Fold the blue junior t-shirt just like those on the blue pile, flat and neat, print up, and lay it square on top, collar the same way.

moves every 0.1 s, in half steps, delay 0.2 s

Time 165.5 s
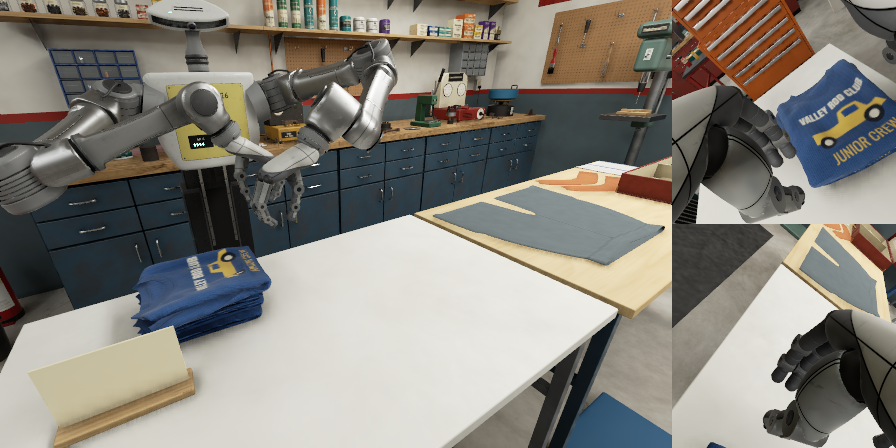C524 R454562430495600497588506547028t515529634i525573636m506573635r489574632e358537391 L471562397495600497588506548029t515472634i525427635m507427635r489427631e528492486

R500500502
hold
hold
Re497482496
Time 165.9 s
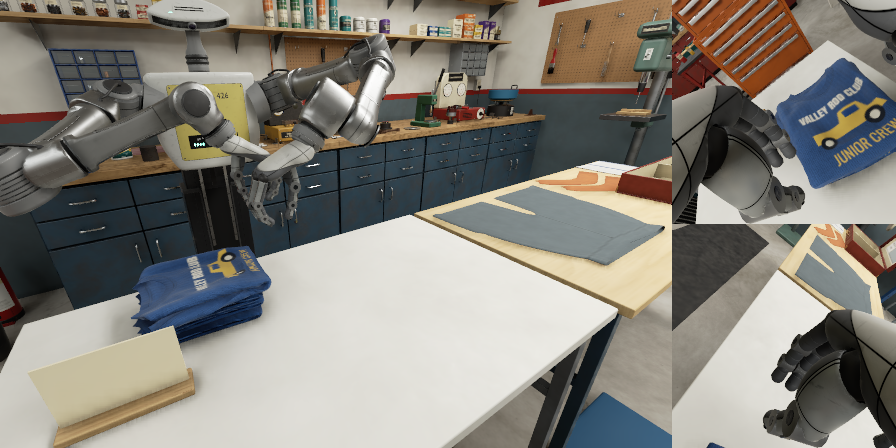C524 R453562429497600499588503547028t515529634i525573636m506573635r489574632e354538391 L471562397497600498588504548029t515472634i525427635m507427635r489427631e526489484

Re488442486
Re483410480
Re487400484
Re490400489
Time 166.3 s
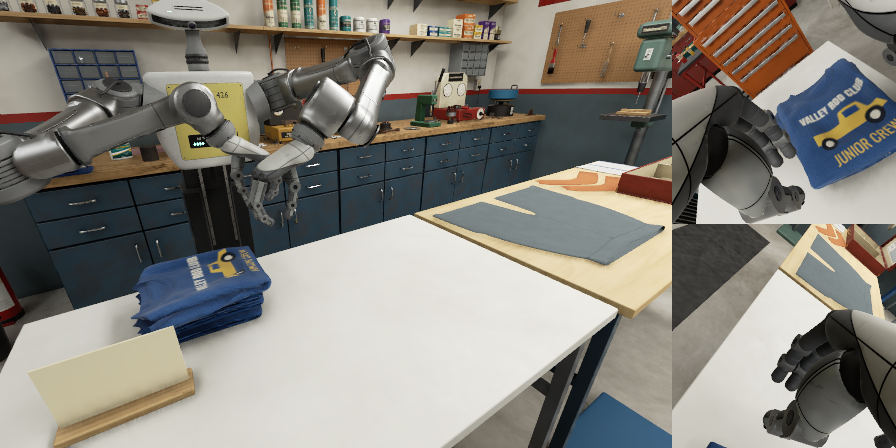C524 R453562429497600498588503547028t515529634i525573636m506573635r489574632e353532390 L471562397497600498588504548029t515472634i525427635m507427635r489427631e526489484

Re493402493
Re500402500
Re507404505
Re509410509
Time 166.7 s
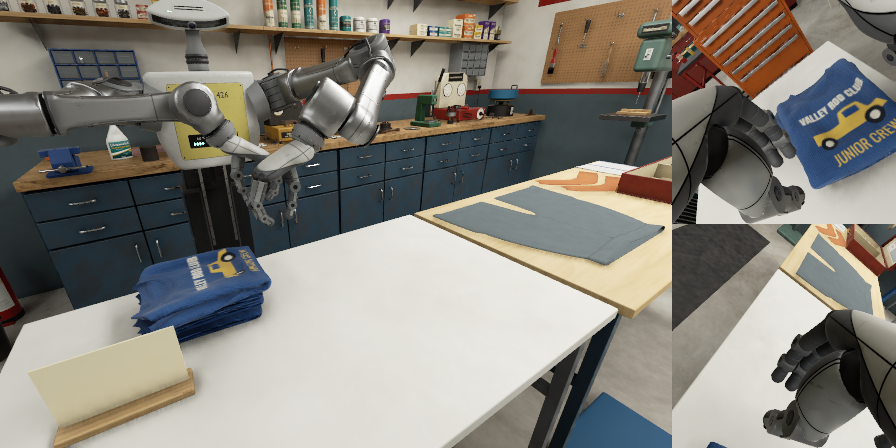C524 R453562429497600498588503547029t515528634i525573636m506573635r489574632e351511387 L471562397497600498588504548029t515472634i525427635m507427635r489427631e526489484

Re516412514
Rt500499500i500501500m500501500r500501500e516416516
R494496501500504500500t499495500i500505500m500504500r500505500 L500498500
R490494498500508500500t499492500i500508500m500508500r500508500e495482505 L503498495
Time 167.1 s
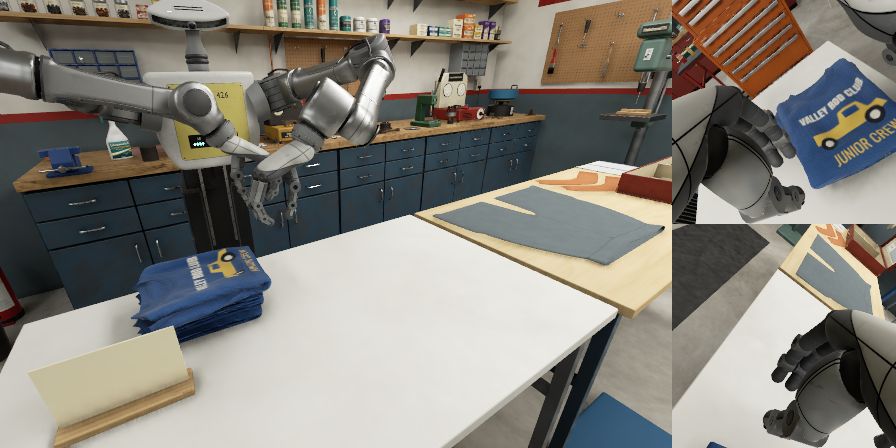C524 R453562429497600498588503547029t515528634i525573636m506573635r489574632e352490389 L471562397497600498588504548029t515472634i525427635m507427635r489427631e526489484

R481494493500512500500t498490500i500510500m500510501r500510500 L506500489498500502500
R476492487500518500500t498489500i500510500m500511501r500510500 L510502482497500505500
R469490484500526502500t498489500i500511500m500511500r500511500 L513504478497500507500
R465488483500530502500 L517504475497500507500
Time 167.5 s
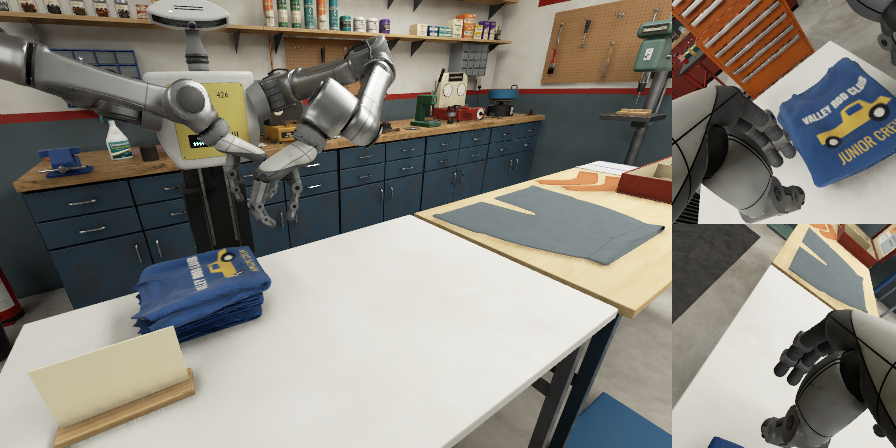C524 R450561428497600499591503541047t513519634i525582636m506583636r489583632e351483391 L472562395495600498588505548029t515472634i525427635m507427635r489427631e526490483

R463488481498530500500 L519506475495500507500
R463490481498530502500 L518508473495500507500
R463490481500530502500 L516510473495500507500
R465490481500530502500 L516510473495500507500
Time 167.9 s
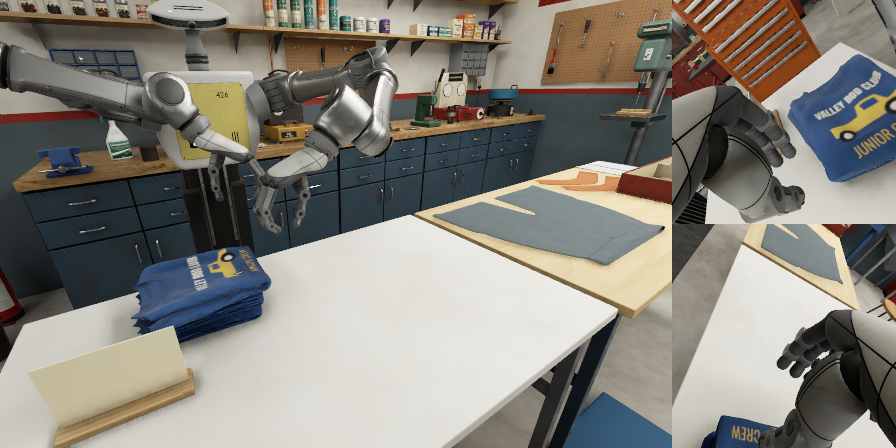C524 R443559423496600499598504520065t512510634i525592636m506592635r489592632e341483391 L476563389490599495587511547029t515472634i525427635m507427635r489427631e526496481

R465490481500530502500 L517512475495500509500
R465492483500530502500 L517512477495498509500
R467496483498528502500e473494510 L513514482495498507500
R472498486498526502500e491442522 L512512482495500505500
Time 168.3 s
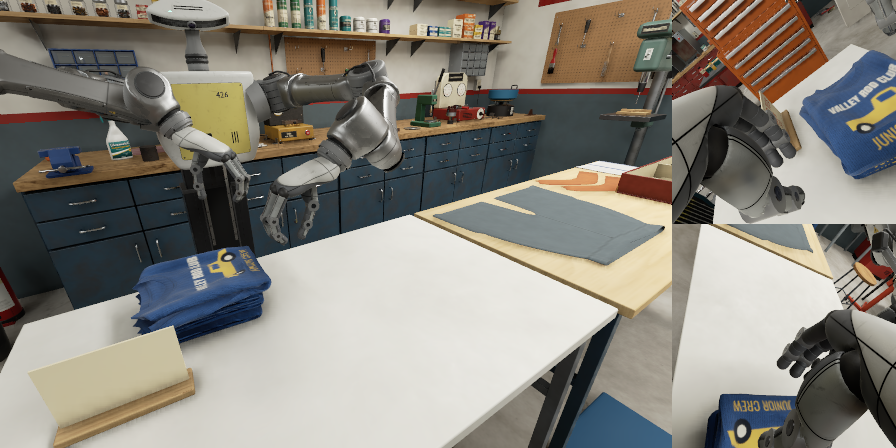C524 R435557419495600501600505497065t512510634i525592636m506592635r489592632e331484393 L479566382484598492587518547029t515472634i525427635m507427635r489427631e525504479

R474498488500526502500e514382538 L512512486497500505500
R472496486500526502500e528362550 L510512488497500507500
R469496482501528504500e528384550 L512516486495500507500
R467498479501530504500e523418543 L512520484495500507500
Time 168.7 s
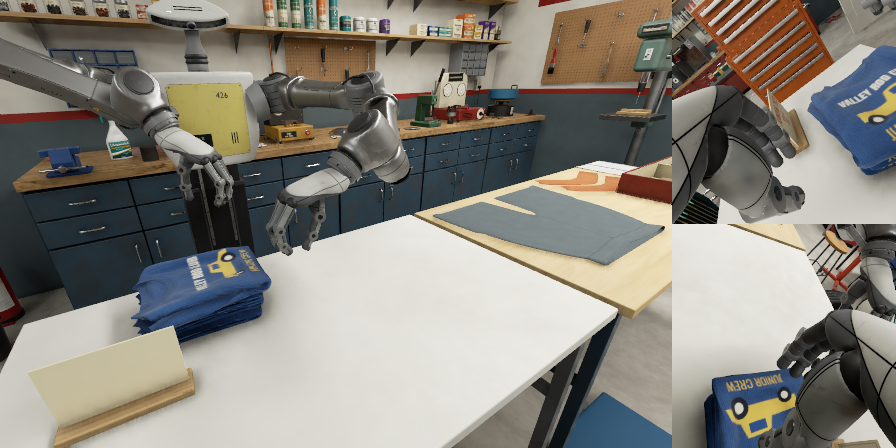C524 R429556415494600502597506477065t512510634i525592636m506592635r489592632e328472398 L482569378479597489586523546029t515472634i525427635m507427635r489427631e523510477

R464500475501532504500e517438536 L510524482495500507500
R464500475501532504500e514452528 L510524482495500507500
R466500475501532504500e511464521 L508526485495498507500
R470500474503530504500e506480513 L508528487495498507500
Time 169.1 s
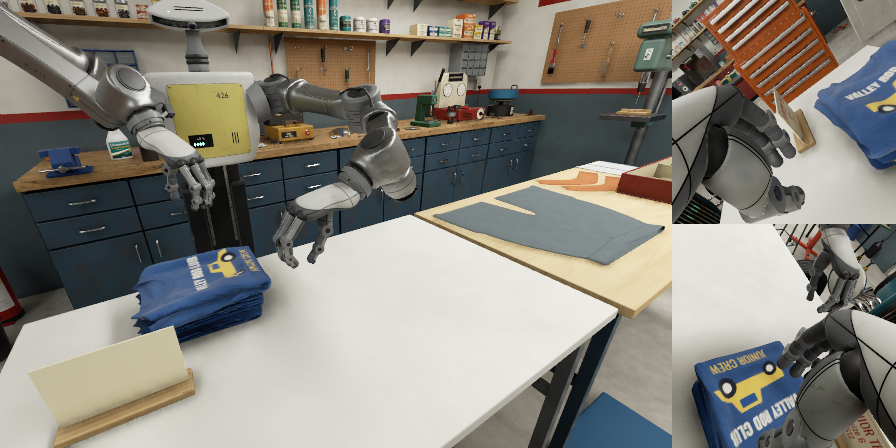C524 R423556410493600504590508458065t512510634i525592636m506592635r489592632e331453408 L484573374474596487584529545029t515472634i525427635m507427635r489427631e520518474

R472502472503530504500e497494505 L508532489497500507500
R471502470503532504500e492502501 L506534487497500507500
R472502472501532504500e492504499 L506534487497500505500
R470500474501532504500e492506499 L505532491495500505500
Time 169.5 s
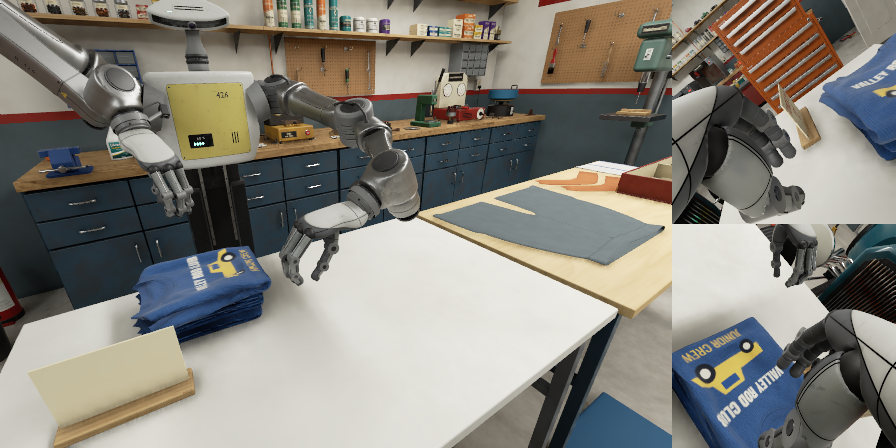C524 R416556404493599507578510438065t512510634i525592636m506592635r489592632e330448411 L486580370469594484582535545029t515472634i525427635m507427635r489427631e514526471

R472500476500530502500e490508498 L501534496497500507500e435548471
R477500481500524502500e489512494 L496530501499500506500e439536473
R482502485500518502500e491516491 L498516500498500502500e457518480
R486500488500514502500e493516491 L502506500496500501500e478506489
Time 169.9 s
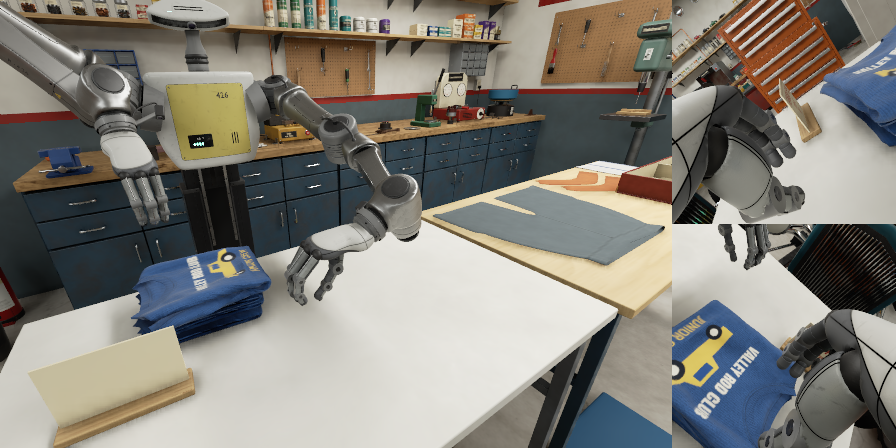C524 R409557397493599511559513420065t512510634i525592636m506592635r489592632e326449411 L487589367464591482580541544029t515472634i525427635m507427635r489426631e504536466

R491500493500510502500e495514493 L502504502e491498495
R496500499500506502500e501508492 L503504506e498494498
L501500508500498500500e500496500
Le500500502
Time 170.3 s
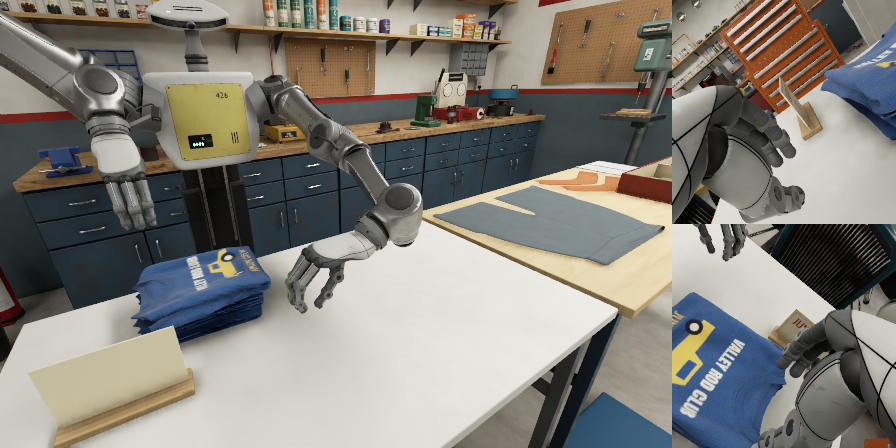C524 R406558394493599512551514415065t512510634i525592636m506592635r489592632e322453410 L487591366463591480580542542029t515472634i525427635m507427635r489426631e498537462

hold
R500498502
hold
hold
hold
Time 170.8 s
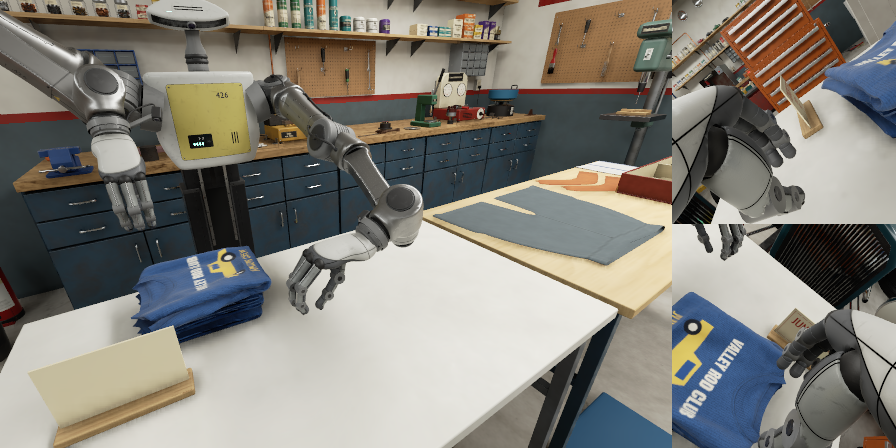C524 R406558394493599512550514415065t512510634i525592636m506592635r489592632e322453410 L487591365463591480580542543029t515472634i525427635m507427635r489426631e498537462

hold
R503498504
hold
R501498504
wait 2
R504498499t500497499i500503500m500503500r500503500
R507498493502500500500t499494499i500506500m500506500r500506500e507510491
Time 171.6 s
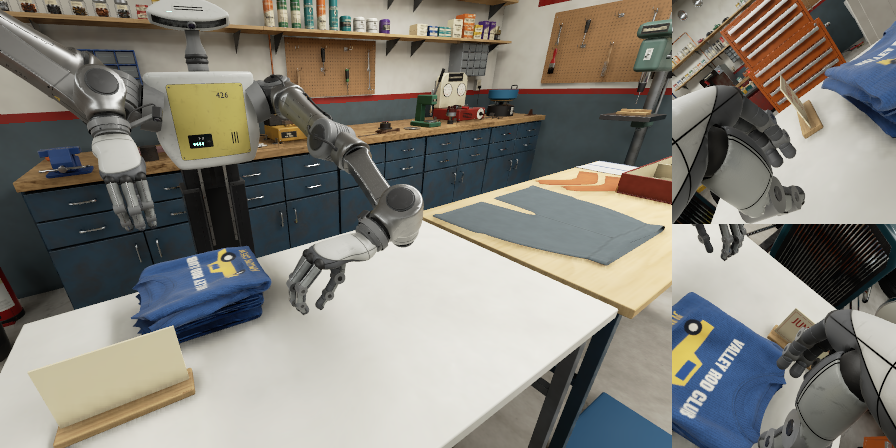C524 R406558394493599512550514415065t512510634i525592636m506592635r489592632e323453410 L488591365463591480580542543029t515472634i525427635m507427635r489426631e498537462

R512498486502500502500t499491500i500509500m500509500r500509500e508516487
R515502478505500503500t498489500i500510500m500510500r500510500e512518482
R518504471505500503500t498489500i500511500m500511500r500511500e519520481
R521506467507500503500t498490499m500511500r500510500e523520478
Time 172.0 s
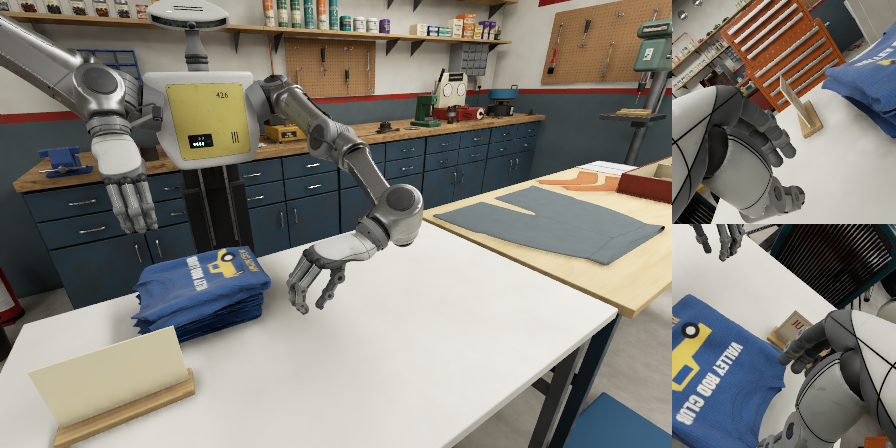C524 R408558392492599514550516415081t511503634i525600636m506600635r489600632e323454409 L488591365463591480580542543029t515472634i525427635m507427635r489426631e498537462

R523508466507500503500t499493499i500507499m500508500r500508499e527522476 L498496510
R523510466507500503500e529526476
R521514467507500505500e529530476
R520516469507500505500e528532474 Le502504502
